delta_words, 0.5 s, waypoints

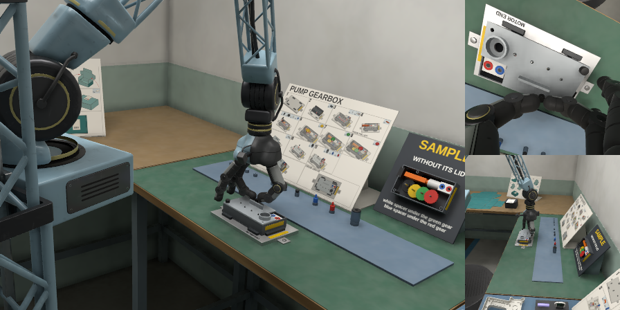R 91 530 1238, 3 100 -1, -85 3 52, 4, tips 0 -16 158, 30 95 176, 0 11 160, -30 95 176. Camera 579, 2 32 95, 100 -5 0

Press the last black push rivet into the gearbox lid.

R right 2 up 10 away 2 tipaway 0 open 9t500496500i500517491m500506500r500520489
